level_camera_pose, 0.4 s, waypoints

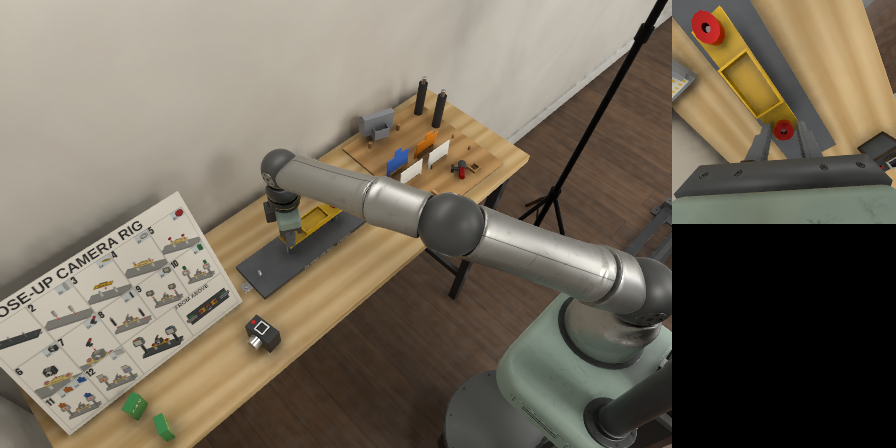R -100 973 662, 0 100 0, 25 0 -97, 36. Base. Camera 1060, 1 82 58, 100 -1 0
R475743416500600500525500403036 B500500500

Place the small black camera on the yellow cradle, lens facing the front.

R474733413500600500524500403036
